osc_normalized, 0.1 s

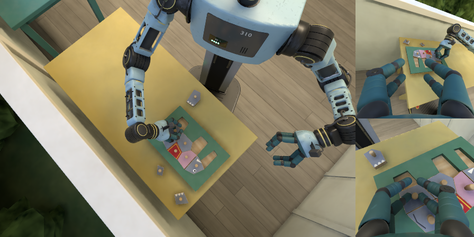R 428 -72 55, -42 55 -73, 79 61 0, 8, tips 19 -13 130, 19 11 129, -19 14 130, -19 -14 130. L 405 281 248, 56 -64 -52, -58 -76 30, 38, tips 19 27 131, 19 -27 131, -19 -27 131, -19 27 131. Base. Camera 571 0 976, -20 -9 -97, -38 92 -1

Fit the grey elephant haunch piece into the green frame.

[0.000, 0.000, 0.000, 0.000, 0.000, 0.000, 0.62, 0.000, 0.000, 0.000, 0.000, 0.000, 0.000, 0.000, 0.000, 0.000, 0.000, 0.000, 0.000, 0.000, 0.000, 0.000, 0.000, 0.000, 0.000, 0.33, 0.000, 0.000, 0.000, 0.000, 0.000, 0.000, 0.000, 0.000, 0.000, 0.000, 0.000, 0.000, 0.000, 0.000, 0.000]
